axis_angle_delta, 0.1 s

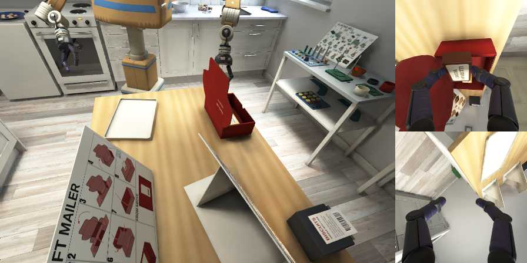R 441 -128 1007, 59 46 -67, 0 82 57, 60, tips 0 -39 146, 0 38 147. L 301 609 971, 43 8 -90, -41 90 -12, 44, tips 0 26 145, 0 -35 146. Base. Camera 1173 654 1465, -70 -12 -70, -23 97 6

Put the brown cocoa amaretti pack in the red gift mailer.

right position: 0.0 0.0 0.0; gripper: 5.9; thumb: 0.0 0.0 0.0; index: 0.0 0.0 0.0
left position: 4.5 2.4 -1.8; rotation: 0.70 0.38 0.61 5.8; gripper: 2.9; thumb: 0.0 -1.4 -0.5; index: 0.0 2.4 -0.6
base: 0.0 0.0 0.0
